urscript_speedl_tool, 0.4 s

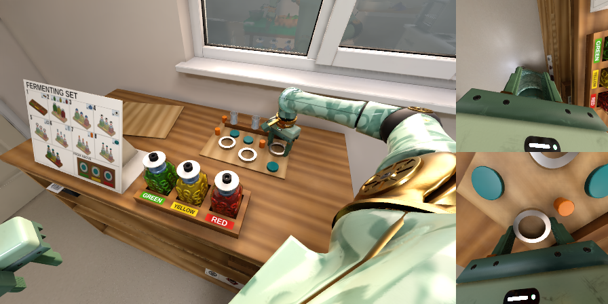R 200 498 518, 0 100 -1, -64 0 77, 69. L -322 353 70, -12 98 12, 71 0 71, 40. Base. Head -40 45. Camera 521, 0 71 71, 100 0 0

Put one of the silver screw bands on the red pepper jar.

speedl(in_tool([0.065, -0.010, -0.131, 0.00, 0.00, -0.69]), a=5) # right
rq_move(121) # right
speedl(in_tool([0.000, 0.000, 0.000, 0.00, 0.00, 0.00]), a=5) # left
rq_move(162) # left
set_base([0.000, 0.000, 0.000])
set_head([0.00, 0.00])
